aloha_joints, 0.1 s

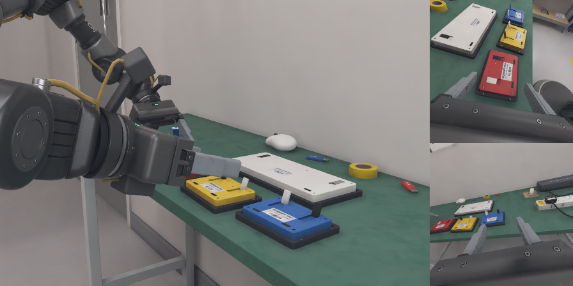R joints 79 16 -87 109 -19 -42 -87, 568 132 174, 58 76 -30, 79 -61 0, 63. L joints 8 111 -70 92 24 44 -103, 354 637 59, 59 -50 -64, -65 -76 0, 102. Torso joints 589. Camera 685 -364 323, -21 95 -24, 98 22 0
[0.142, 1.933, -1.228, 1.606, 0.427, 0.771, -1.802, 0.92, 1.386, 0.277, -1.510, 1.910, -0.337, -0.731, -1.513, 0.58, 0.589]

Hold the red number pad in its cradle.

[0.139, 1.926, -1.229, 1.599, 0.427, 0.772, -1.805, 0.92, 1.386, 0.276, -1.510, 1.910, -0.337, -0.731, -1.513, 0.58, 0.589]
